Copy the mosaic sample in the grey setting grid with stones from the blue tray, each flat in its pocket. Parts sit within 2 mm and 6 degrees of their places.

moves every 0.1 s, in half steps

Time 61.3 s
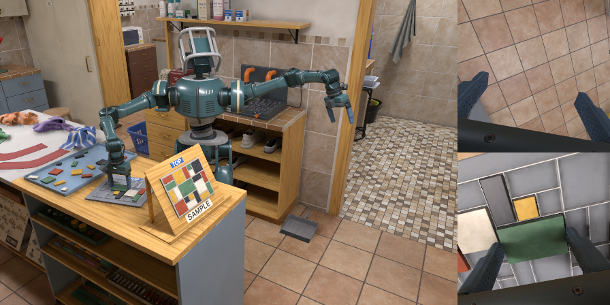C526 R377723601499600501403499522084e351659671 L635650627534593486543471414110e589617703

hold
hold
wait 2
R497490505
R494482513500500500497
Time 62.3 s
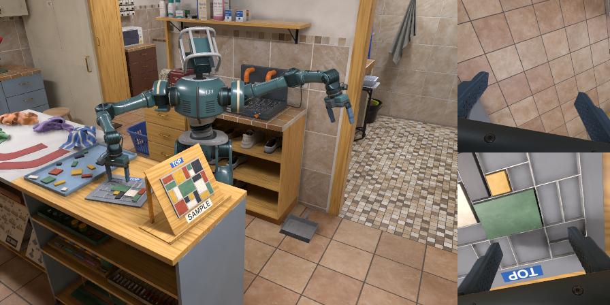C526 R373718611499600500403499524084e344657680 L635650627534593486543471414110e589617703

R459498596501506498500
R457500601503506499497
R455500605503506499500
R458500604500504500497
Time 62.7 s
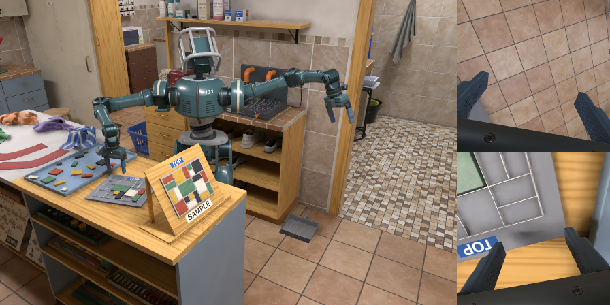C526 R363718634499600500404499529073e333654699 L635650627533593486543471414110e589617703

R457502606500504500500
R457502606503504499497
R455500605503506499500
R455500605500506500497
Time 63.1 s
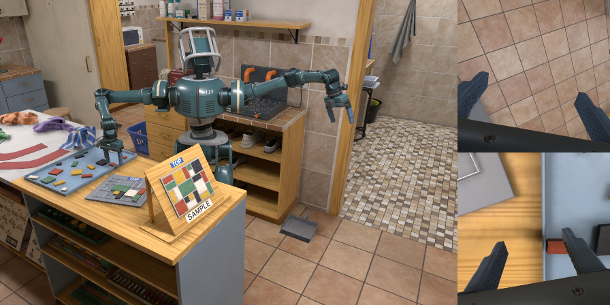C526 R354718656499600501405499532067e329649722 L635650627534593486543471414110e589617703

R455500605500506500500e507470612
R456500603e517472614
R456500603503504499500e525472611
R456502603503506499500
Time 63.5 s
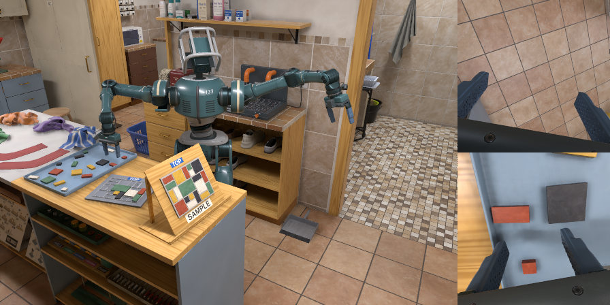C526 R345718678500600501406499535067e332642746 L635650627534593486543471414110e589617703

R456500603500506500500
R457502601500504500500
R458502598500504500500e553474585
R462504590502506501500e551482570
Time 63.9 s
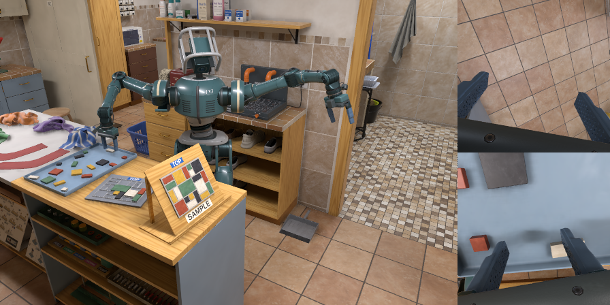C526 R337718696500600501407500538067e342636766 L635650627534593486543471414110e589617703

R469506574502506501500
R474508559500506500500
R481508540
R488508525
